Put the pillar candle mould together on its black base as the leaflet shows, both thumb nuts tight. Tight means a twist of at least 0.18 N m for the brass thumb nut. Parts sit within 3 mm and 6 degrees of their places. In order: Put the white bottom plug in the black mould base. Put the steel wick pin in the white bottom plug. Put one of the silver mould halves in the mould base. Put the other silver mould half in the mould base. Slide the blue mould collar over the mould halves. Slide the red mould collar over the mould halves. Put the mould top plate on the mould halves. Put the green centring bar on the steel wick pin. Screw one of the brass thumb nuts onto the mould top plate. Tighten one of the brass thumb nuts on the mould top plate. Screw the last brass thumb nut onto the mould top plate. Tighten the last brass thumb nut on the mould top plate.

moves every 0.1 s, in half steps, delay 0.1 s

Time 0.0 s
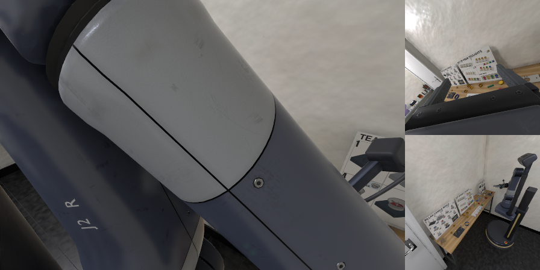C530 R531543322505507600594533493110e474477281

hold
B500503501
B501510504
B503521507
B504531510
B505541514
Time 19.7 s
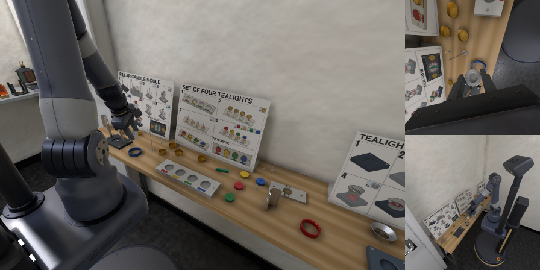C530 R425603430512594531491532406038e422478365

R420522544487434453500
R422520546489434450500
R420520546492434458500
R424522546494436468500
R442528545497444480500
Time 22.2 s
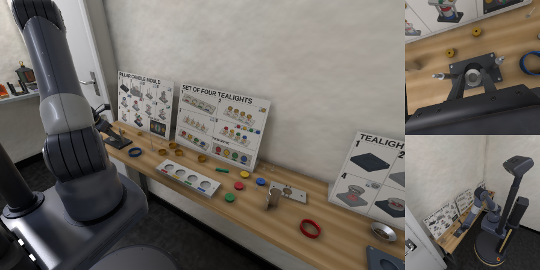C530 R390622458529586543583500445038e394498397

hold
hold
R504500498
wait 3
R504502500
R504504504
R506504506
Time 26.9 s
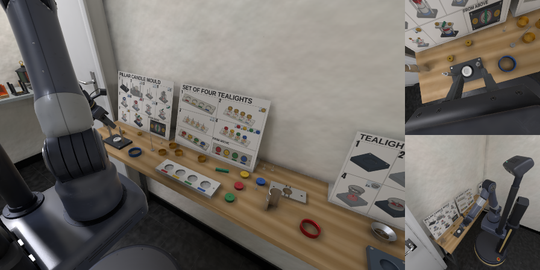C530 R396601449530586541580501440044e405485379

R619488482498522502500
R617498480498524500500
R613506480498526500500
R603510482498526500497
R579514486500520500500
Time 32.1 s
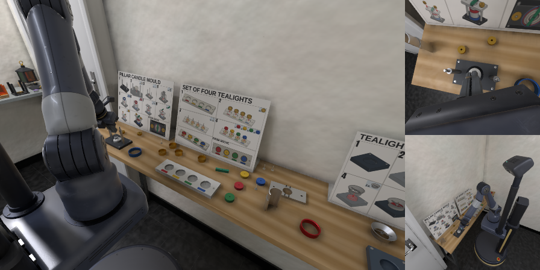C530 R391615459508588547599500483002e404491391

hold
hold
R502502500502500502500
R502504500504500504500
R502506500
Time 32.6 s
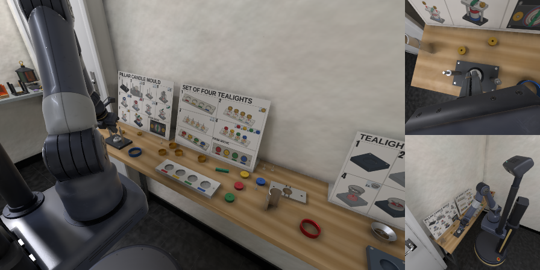C530 R391616460508587548599501483002e404492393

R502508498502500502500
R502508500
R502508498
R502506498
hold
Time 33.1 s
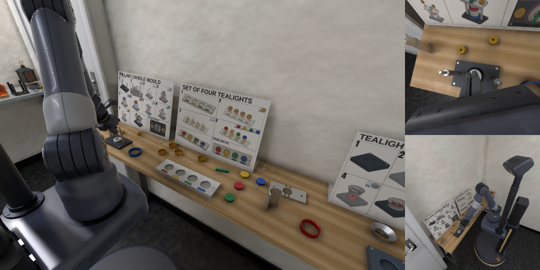C530 R392618460507587549599502483002e403493394

R500500500
hold
hold
R502500500500500500524
hold
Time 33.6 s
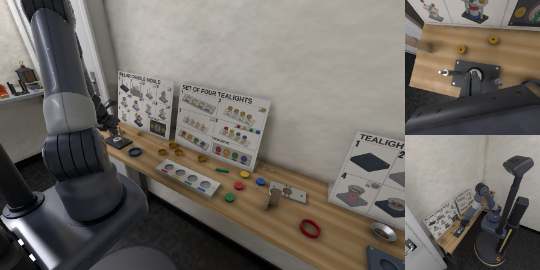C530 R392618460507587549599502483002e403493395

hold
hold
hold
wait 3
R499490488
R495480476
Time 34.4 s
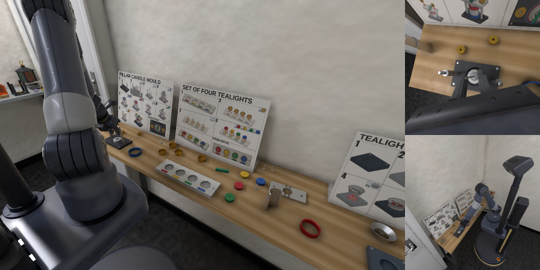C530 R392619460507587549599502483026e403493395

R488468465498502500500
R478462461496506500508
R459462482490514503500
R440468507482522503510
R422472532474530505500
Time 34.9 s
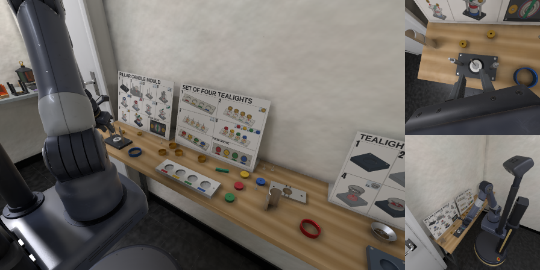C530 R386610453509588546597502478034e403488386

R414476549470534510507
R424482570471534512500
R443492587473532511505
R463500602477530513500
R480504609483528513505
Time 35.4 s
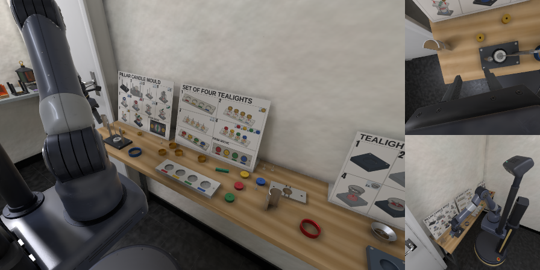C530 R366605469510598518587500450054e394499398

R486506609485526513500
R487506599487522511500
R490506579490516509500
R493510556494512506500
R496512532496508504500
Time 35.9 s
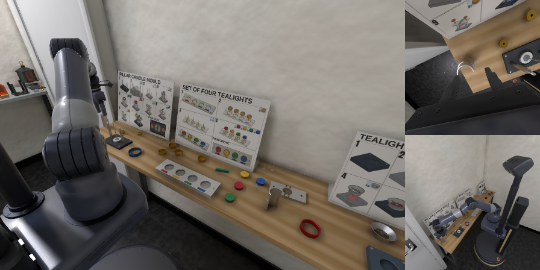C530 R362607495502600502574499433059e392524420

R499512510500502502503
R500508500502500502500
hold
hold
hold
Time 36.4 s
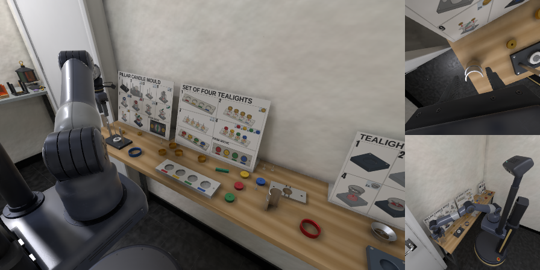C530 R361610499500600500572500431062e392531423

hold
R500504494
R498512492500502500500
R498522494
R500528496
R502524496
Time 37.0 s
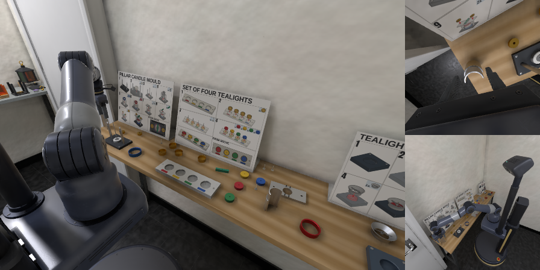C530 R361614499500600500572500430062e392532423

R502516498
hold
hold
hold
R500498498500500500460
R500498496500500500460
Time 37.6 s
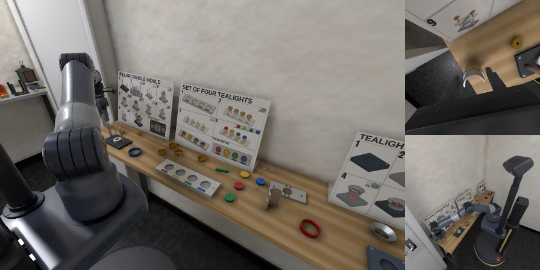C530 R361617499500600500572500430062e392533424

R500500496500500500460
R502498498500500500460
R502498498500500500490
R502498498500500500490
R502498498502500500490
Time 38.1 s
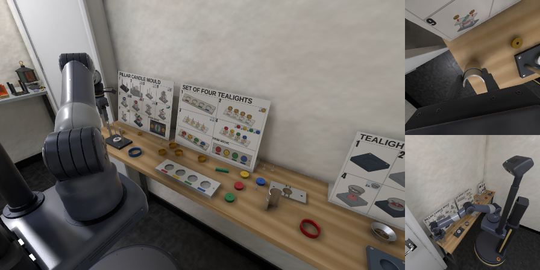C530 R361617499500600500572500430045e392533424

hold
R500498498500500500500
hold
hold
hold
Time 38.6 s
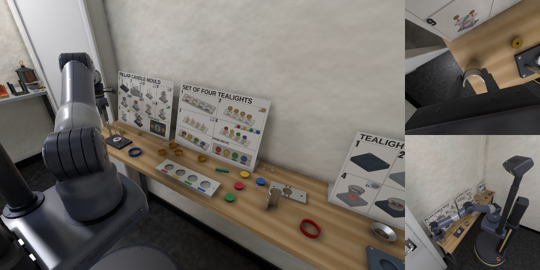C530 R361617499500600500572500430045e392533424

hold
R502484498
R502468498
R500444500
R504428496
R523420477500496500500
R546422455500492500500
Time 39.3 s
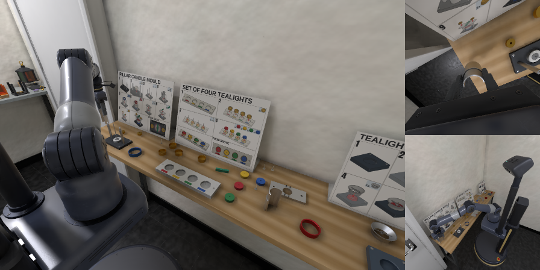C530 R361606499500600500572500430045e392529422

R565438434500490500500
R578460422498488500500
R586482415498486500500
R586502415500484500500
R580520420500486500500
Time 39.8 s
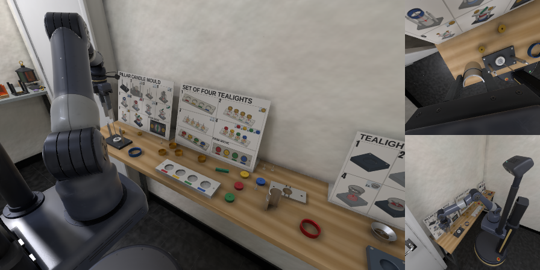C530 R378593482500600500578501438045e403503407

R570534426498488500500
R547542441498492498500
R528546458500494498500
R510546471
R503542480
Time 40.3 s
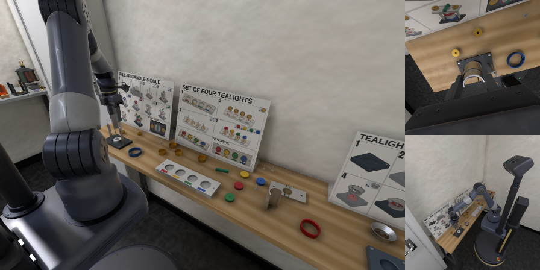C530 R393603465500600500584500445045e410495399

R499530486
R498518492
hold
hold
hold
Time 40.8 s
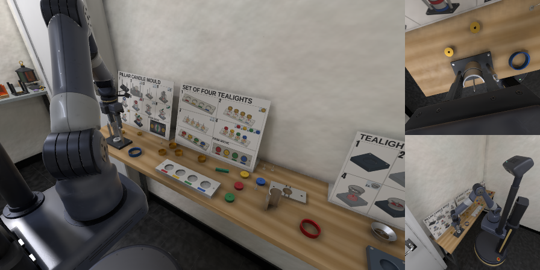C530 R393611462501600500584500446045e409496401

hold
R500500498
R500504496
R500506494
R498508494
R498508496
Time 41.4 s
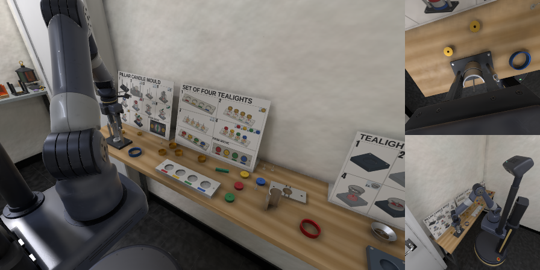C530 R393612462501600500584500446045e409496401

R500510498500498502500
R502510498
R502510498
R500508498
R500504498
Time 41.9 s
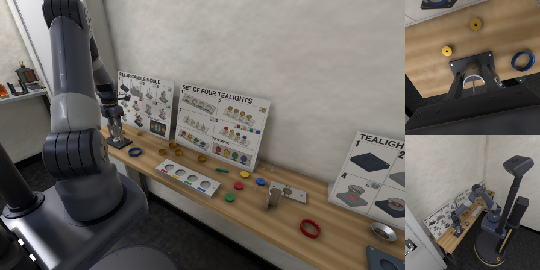C530 R393615462500600500584500446045e409498403

hold
hold
R502500498500500500510
hold
hold
hold
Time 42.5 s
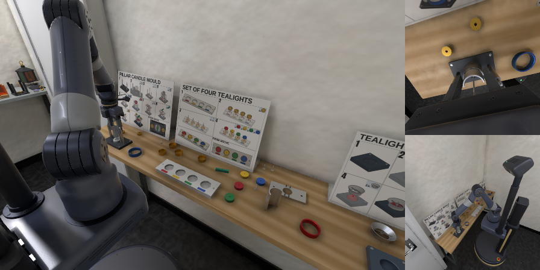C530 R393615461500600500584500446054e409498403

hold
hold
R500482498
R500464498
R500442498
R504428498502502500500
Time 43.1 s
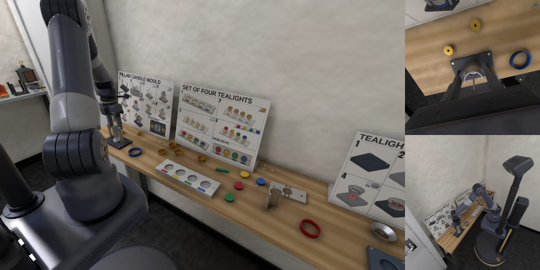C530 R393610461500600500584500446055e409496401

R518418491510508501500
R539422480518514503500
R570450460526526507500
R597486445532538508500
R611504436534544508500
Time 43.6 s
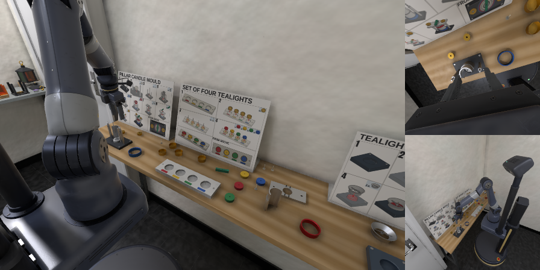C530 R404594456498599516575513435055e416485384

R611506436532542506500
R611506436524542505500
R613506432516544503500
R613508432508544502500
R616508428502544502503
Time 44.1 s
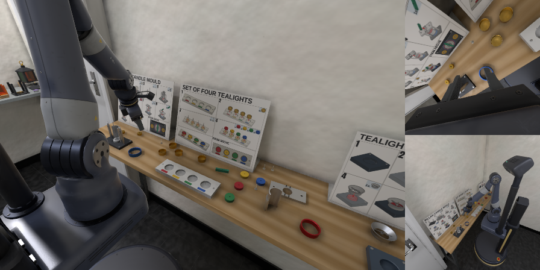C530 R434595438504592539543533416055e425478362

R616508428498544500500
R618510426496544500500
R614510428496544500500
R616510428496544498500
R616508428498544496500
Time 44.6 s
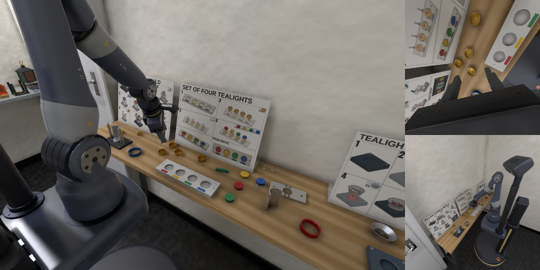C530 R465598419517593534506533406058e429477355

R618510428498546496500
R614510430500544498500
R618508428502546498500
R618508426502546496500
R616510426502544496500
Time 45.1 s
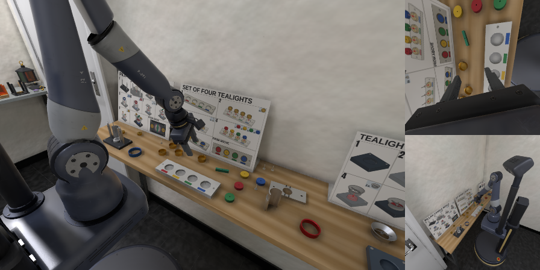C530 R496600399531592525468534412058e437478356

R618510426500544500500
R616510426500544506503
R614510426497544516500
R610512424495544526500
R606512426492544534500
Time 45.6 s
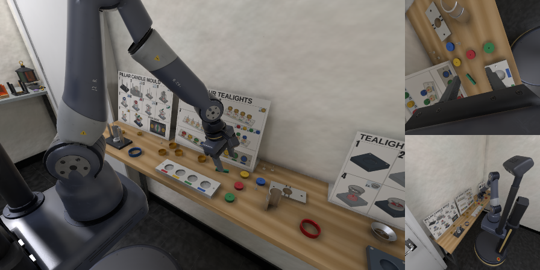C530 R526603379531594512433530432061e454482356

R606512426492544538500
R602512428492542536500
R595510433494540530500
R575510448497532518500
R554512463498524508500
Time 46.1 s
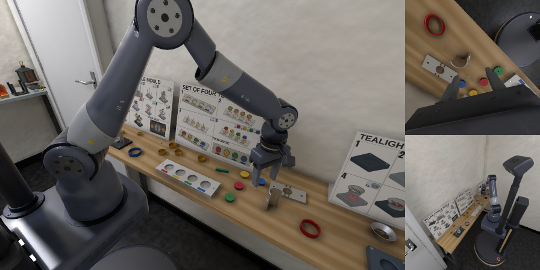C530 R553606360501600501407502462061e481497353

R529516480
R510516493498504498500
R500510500
hold
hold
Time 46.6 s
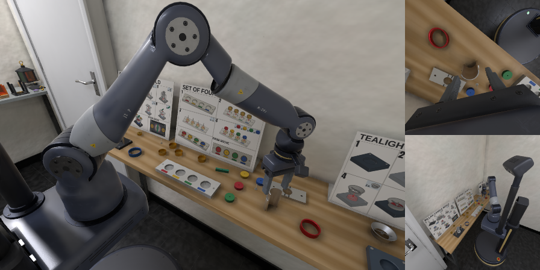C530 R558609356500600500405500470061e489504351

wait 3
R498498500
hold
R498498500
hold
hold
R502506504500502500500
R505514510
R504524508500502500500
R500530502
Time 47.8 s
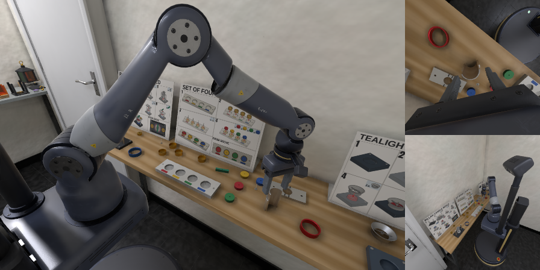C530 R559611358500600500404500471061e490504351

R498528500
R498520500
hold
hold
R500498500500500498460
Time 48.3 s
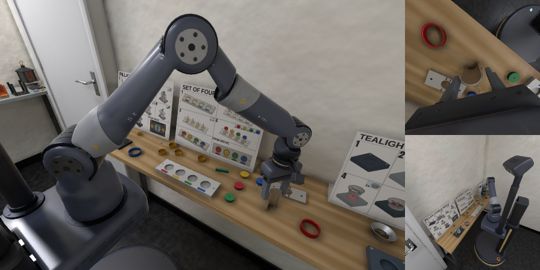C530 R559617358500600500404500471061e492507352

R500498500500500500460
R498498500500500500460
R498500500500500500460
R498500500500500500490
R498500500500500500490
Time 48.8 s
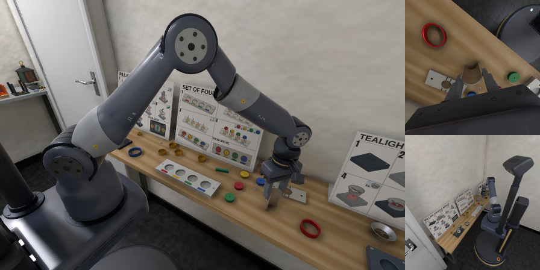C530 R559617358500600500404500471045e492507352

R498500500500500500490
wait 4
R498484498
R500464500502500498500
R502436500502500492500
R496418504503498484500
R467416522503486474500
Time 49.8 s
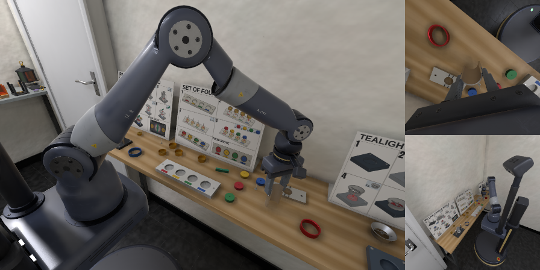C530 R559610358503600500404503471045e489503351

R434424542502472466500
R413438557502464462500
R403448561504462460500
R399452563502460466500
R395454564499460476500
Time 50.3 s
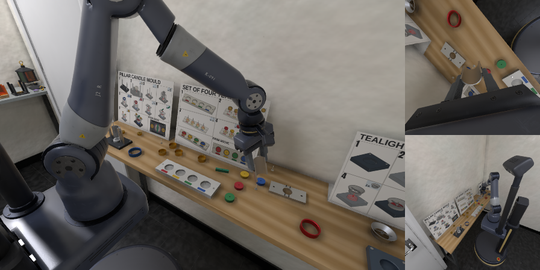C530 R543591369533594507420532450045e459483352

R393456562497462488500
R393458560496462498500
R391458562494460504500
R391462562492460506500
R389464562494460506500
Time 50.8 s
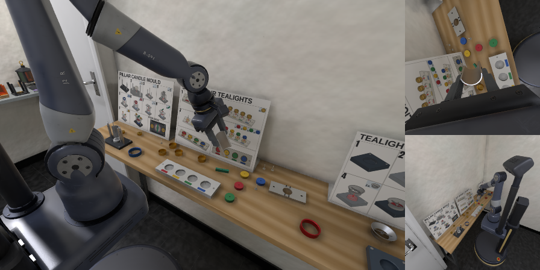C530 R513579387539590518447538424045e429476348

R385468564496458506500
R387474564496458506500
R387478566496458506500
R383482568498456506500
R383488566498456506500
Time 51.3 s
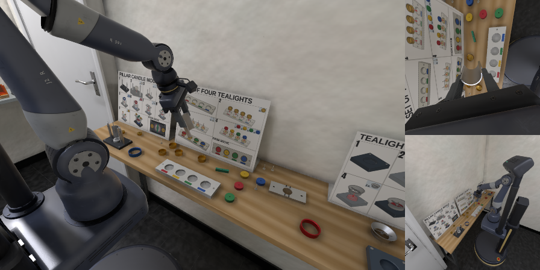C530 R483571404528592526479532408045e415477336

R383492566500456506500
R381496568500456506500
R383500568502456504500
R383506568504456504500
R383510568504458502500
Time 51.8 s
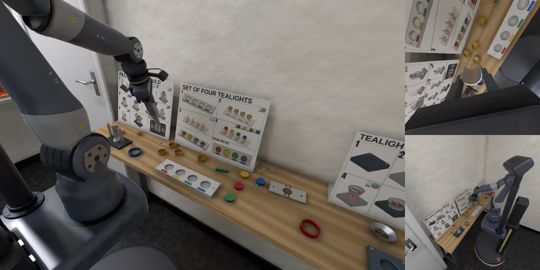C530 R451570422513593534516532407045e419477331

R385514566504458502500
R385516566504458502500
R385518566502458500500
R383520564494458496500
R385524562486458495500
